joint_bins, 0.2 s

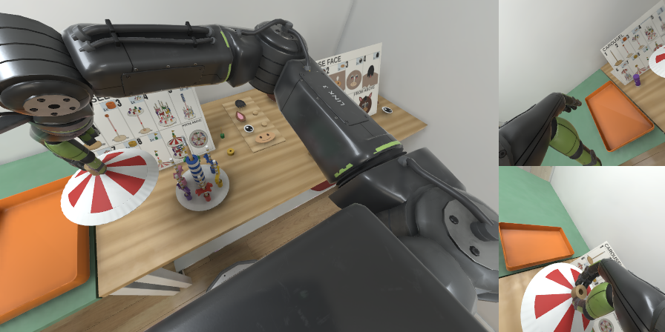R joints 99 5 -77 103 68 -85 63, 404 132 302, 1 0 -100, 82 57 1, 19, tips 15 30 124, 24 63 125, 7 65 125, -10 43 55, -22 42 50. L joints -38 85 87 107 92 -102 13, 331 483 397, -1 0 -100, -100 0 1, 96, tips 15 12 123, 21 -106 124, 4 -106 125, -13 -107 122, -28 -104 102. Torso joints 422. Base. Head -29 54. Camera 86 -31 581, 51 -28 -81, -48 -88 0

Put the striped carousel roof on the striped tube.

135 145 142 132 143 120 114 10 128 128 128 128 128 128 128 128 128 128 128 128 128 128 128 128 128 128 128 128 128 128 255 128 128 128 128 128 128 128 128 128 128 128 128 128 128 128 128 128 128 128 128 128
